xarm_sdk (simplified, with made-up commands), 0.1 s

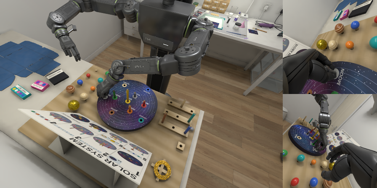R 453 -337 1012, 15 29 -95, 43 84 33, 30, tips 13 18 104, 20 60 105, 5 61 105, -8 34 55, -18 33 50. L 519 -127 894, 1 -1 -100, -79 61 -2, 6, tips 12 -29 105, 17 -48 104, 3 -48 104, -8 -33 56, -18 -33 50. Base. Camera 847 221 1488, -57 -23 -79, -45 89 6
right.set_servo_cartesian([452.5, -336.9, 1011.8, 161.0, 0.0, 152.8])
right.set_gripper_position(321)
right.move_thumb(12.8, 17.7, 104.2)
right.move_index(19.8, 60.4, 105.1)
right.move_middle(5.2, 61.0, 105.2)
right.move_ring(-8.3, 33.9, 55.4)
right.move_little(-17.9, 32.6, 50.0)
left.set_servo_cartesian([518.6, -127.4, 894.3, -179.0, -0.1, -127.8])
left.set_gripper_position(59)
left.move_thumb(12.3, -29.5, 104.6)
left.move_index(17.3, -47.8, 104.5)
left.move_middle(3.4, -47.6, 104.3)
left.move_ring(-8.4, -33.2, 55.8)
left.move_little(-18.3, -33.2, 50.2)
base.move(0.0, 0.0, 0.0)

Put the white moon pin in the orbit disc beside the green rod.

right.set_servo_cartesian([452.8, -337.0, 1011.6, 161.0, -0.1, 152.8])
right.move_thumb(12.8, 17.4, 104.6)
right.move_index(20.6, 60.8, 105.6)
right.move_middle(5.7, 61.0, 105.3)
right.move_ring(-8.5, 34.1, 55.5)
right.move_little(-17.9, 32.2, 50.8)
left.set_servo_cartesian([518.7, -127.4, 893.2, -179.0, 0.0, -127.7])
left.set_gripper_position(0)
left.move_thumb(12.3, -32.5, 103.6)
left.move_index(16.9, -47.3, 104.8)
left.move_middle(3.4, -47.6, 105.3)
left.move_little(-18.1, -33.2, 50.2)
base.move(0.2, 0.0, 0.0)
